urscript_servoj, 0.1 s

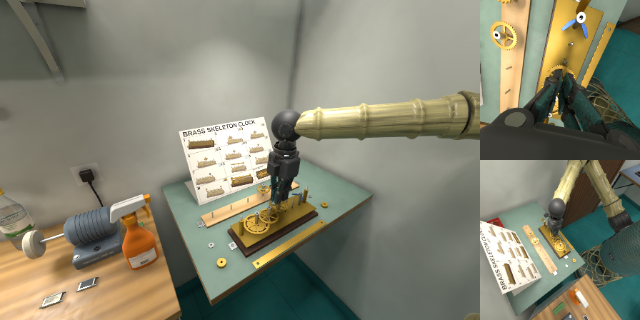R joints 147 56 45 124 -63 -80 127, 573 -277 970, 0 0 -100, -96 -29 0, 6. Torso joints 473. Base. Camera 138 -25 1350, 86 -24 -46, -27 -96 0
servoj([2.5601, 0.9777, 0.7902, 2.1589, -1.1006, -1.4017, 2.2121])
rq_move(241)
set_torso([0.473])
set_base([0.000, 0.000, 0.0000])

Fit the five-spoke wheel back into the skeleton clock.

servoj([2.5560, 0.9790, 0.7846, 2.1635, -1.1083, -1.3918, 2.2144])
rq_move(255)
set_base([0.000, 0.000, 0.0005])
